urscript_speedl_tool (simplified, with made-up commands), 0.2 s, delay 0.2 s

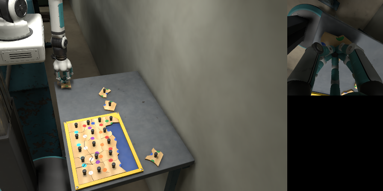R -408 864 1206, 0 100 0, 99 0 -12, 10, tips 0 -13 146, 12 -4 145, 8 10 146, -8 11 146, -13 -4 146. Base. Camera 1751, 5 62 79, 100 -9 0

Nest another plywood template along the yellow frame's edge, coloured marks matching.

speedl(in_tool([-0.129, 0.163, -0.056, 0.00, 0.00, -0.05]), a=5)
rq_move(255)
set_thumb([0.000, -0.007, 0.008])
set_index([0.007, -0.005, 0.007])
set_middle([0.006, 0.011, 0.011])
set_ring([-0.008, 0.011, 0.011])
set_little([-0.009, -0.002, 0.005])
set_base([0.000, 0.000, 0.00])
